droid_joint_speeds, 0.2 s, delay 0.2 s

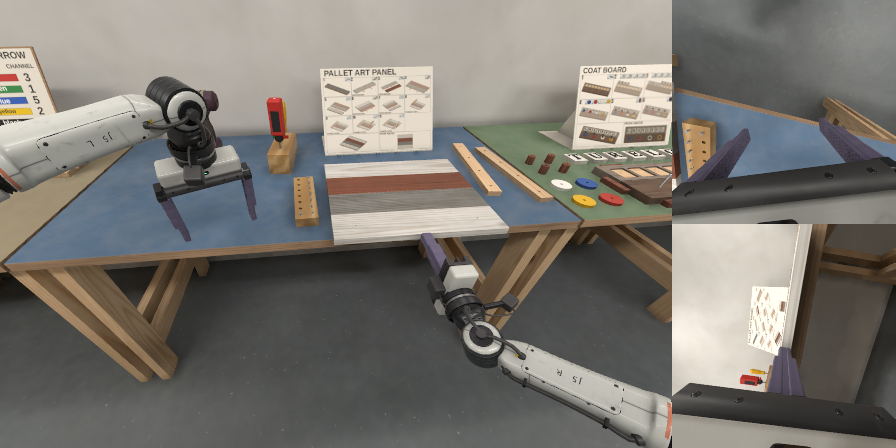R joints 30 46 -65 97 -59 -45 23, 627 -221 12, 100 10 0, 0 0 -100, 0. L joints 93 35 -89 74 -98 90 -111, 599 249 86, 15 8 -98, -50 87 0, 128. Torso joints 257. Base. Head 0 40. Camera 154 0 456, 77 0 -64, 0 -100 0

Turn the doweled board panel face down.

[0.07, -0.04, 0.00, -0.08, 0.04, 0.05, -0.01, 1.00, 0.00, 0.00, 0.00, 0.01, 0.00, 0.00, 0.00, 0.00, 0.000, 0.000, 0.000, 0.00, 0.00, 0.00]
